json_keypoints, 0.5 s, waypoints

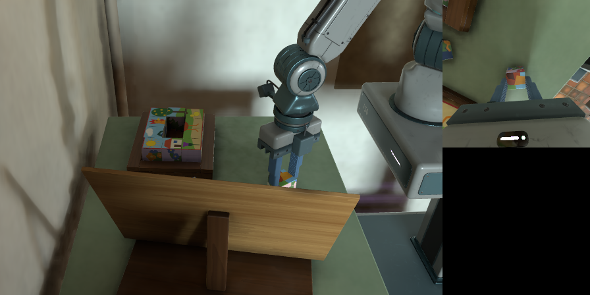R 429 209 47, 1 0 -100, -86 -51 -1, 39. Camera 614 897 612, -7 -81 -58, -100 7 3
{"arm": {"points": [427.9, 208.8, 167.0, 454.7, 224.2, 47.4, 404.1, 194.4, 46.6]}}

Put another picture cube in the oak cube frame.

{"arm": {"points": [430.2, 207.1, 188.4, 452.2, 220.5, 68.7, 410.9, 194.8, 68.1]}}
